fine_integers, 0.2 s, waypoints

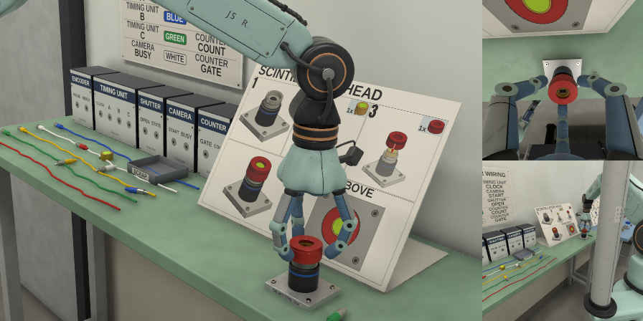R 630 1 76, 0 0 -100, 13 -99 0, 54, tips 0 -35 146, 30 17 146, -31 18 146. Base. Camera 475 -751 460, 7 94 -33, 100 -7 4
63037,58,7592,31335,2120,-63,5390,0,-3490,14605,3017,1722,14647,-3051,1757,14619,0,0,0

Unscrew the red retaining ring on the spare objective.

62971,69,7611,31049,-4781,-84,5348,0,-3441,14603,3024,1732,14640,-2979,1674,14609,-29,1,0
